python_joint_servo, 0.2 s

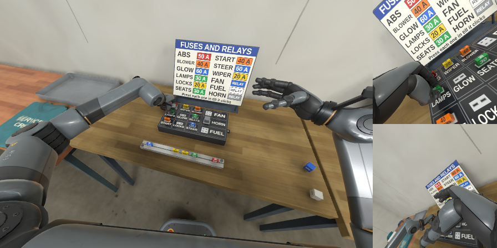R joints -6 39 19 120 -77 55 -139, 471 -195 339, 8 99 -10, 100 -8 -5, 96, tips 17 -13 122, 29 106 123, 6 107 125, -18 107 121. L joints 50 52 -49 85 -129 53 -147, 660 132 67, 7 -4 -100, -98 19 -8, 2, tips 16 -35 123, 24 -54 125, 6 -54 124, -14 -43 56. Torso joints 691. Base. Camera 128 6 582, 65 5 -76, 8 -100 0
right.servo_j([-0.101, 0.689, 0.337, 2.094, -1.343, 0.960, -2.421])
right.gripper.move(0.096)
right.move_thumb(0.017, -0.013, 0.122)
right.move_index(0.029, 0.106, 0.123)
right.move_middle(0.006, 0.107, 0.125)
right.move_ring(-0.018, 0.107, 0.121)
left.servo_j([0.868, 0.902, -0.856, 1.477, -2.257, 0.916, -2.573])
left.gripper.move(0.002)
left.move_thumb(0.016, -0.035, 0.123)
left.move_index(0.024, -0.054, 0.125)
left.move_middle(0.006, -0.054, 0.124)
left.move_ring(-0.014, -0.043, 0.056)
torso.move(0.691)
base.move(0.000, 0.000, 0.000)

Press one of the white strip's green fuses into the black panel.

right.servo_j([-0.101, 0.688, 0.336, 2.093, -1.343, 0.960, -2.422])
left.servo_j([0.868, 0.900, -0.856, 1.473, -2.257, 0.913, -2.574])
left.gripper.move(0.000)
left.move_thumb(0.016, -0.036, 0.123)
left.move_index(0.024, -0.053, 0.125)
left.move_middle(0.006, -0.053, 0.124)
left.move_ring(-0.013, -0.043, 0.057)
